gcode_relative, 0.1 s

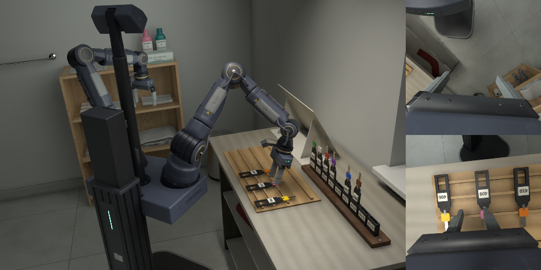R 266 -478 68, -21 21 -96, 72 70 -1, 46. L 357 266 271, 0 0 -100, 0 100 0, 110. Base. Camera -1050 -1055 955, 74 52 -43, 54 -84 -8

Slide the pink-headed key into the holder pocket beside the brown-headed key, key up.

T1 G91 G1 X0.7 Y10.0 Z-3.7 A2.2 B2.0 C0.1 S46.1
